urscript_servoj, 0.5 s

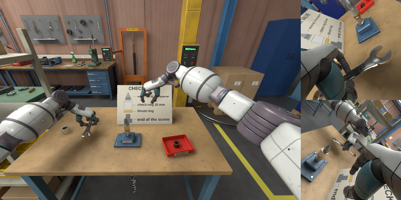R joints 108 13 -72 56 114 -69 -70, 878 125 231, 15 22 -96, -22 96 18, 21, tips 21 30 153, 22 87 155, 9 54 93. L joints 69 54 -28 72 91 -80 -69, 784 509 62, 12 3 -99, -39 92 -2, 6, tips 24 -39 133, 27 -77 135, 9 -55 79. Torso joints 463. Base. Camera 216 13 591, 88 13 -47, 14 -99 0
servoj([1.8855, 0.2307, -1.2537, 0.9795, 1.9820, -1.2054, -1.2135]) # right
rq_move(211) # right
set_thumb([0.021, 0.030, 0.153]) # right
set_index([0.022, 0.087, 0.155]) # right
set_middle([0.009, 0.054, 0.093]) # right
servoj([1.2011, 0.9390, -0.4831, 1.2493, 1.5853, -1.3905, -1.1965]) # left
rq_move(241) # left
set_thumb([0.024, -0.039, 0.133]) # left
set_index([0.027, -0.077, 0.135]) # left
set_middle([0.009, -0.055, 0.079]) # left
set_torso([0.463])
set_base([0.000, 0.000, 0.0000])

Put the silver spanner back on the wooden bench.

servoj([1.8854, 0.2317, -1.2537, 0.9814, 1.9823, -1.2056, -1.2125]) # right
rq_move(210) # right
set_thumb([0.021, 0.029, 0.153]) # right
servoj([1.1939, 0.9177, -0.4808, 1.0988, 1.6270, -1.4648, -1.4674]) # left
rq_move(255) # left
set_thumb([0.025, -0.049, 0.129]) # left
set_index([0.028, -0.069, 0.131]) # left
set_base([0.000, 0.000, -0.0005])
